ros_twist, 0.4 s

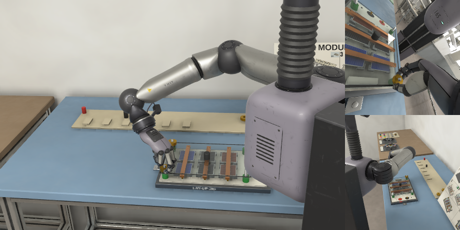R 396 55 54, -4 0 -100, -100 -3 4, 18, tips 11 23 104, 22 53 105, 5 53 105, -8 36 47. Base. Camera -361 642 694, 69 -57 -45, -65 -75 -5

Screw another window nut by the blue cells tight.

twist: {linear: {x: 0.000, y: -0.002, z: 0.000}, angular: {x: 0.00, y: 0.00, z: -0.23}}
gripper: {position: 0.003}
thumb: {thumb_x: 0.000, thumb_y: 0.000, thumb_z: 0.000}
index: {index_x: 0.002, index_y: -0.001, index_z: -0.003}
middle: {middle_x: 0.000, middle_y: 0.000, middle_z: 0.000}
ring: {ring_x: 0.000, ring_y: 0.000, ring_z: 0.000}
cmd_vel: {linear: {x: 0.000, y: 0.000}, angular: {z: 0.000}}
